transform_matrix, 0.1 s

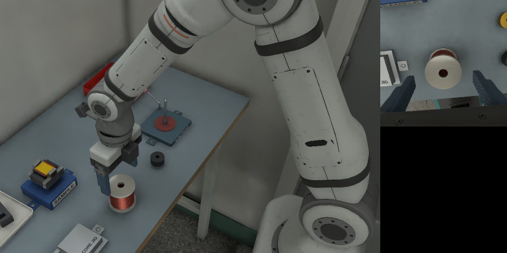R 490 -31 97, 0 0 -100, -20 -98 0, 85. Base. Camera 188 480 821, 20 -69 -70, -94 -33 5
matrix: 0.980 -0.198 -0.001 0.490 -0.198 -0.980 -0.002 -0.031 0.000 0.002 -1.000 0.097; gripper: 0.085
base: 0.000 0.000 0.000

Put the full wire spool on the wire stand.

matrix: 0.980 -0.198 -0.002 0.489 -0.198 -0.980 -0.002 -0.030 -0.002 0.002 -1.000 0.069
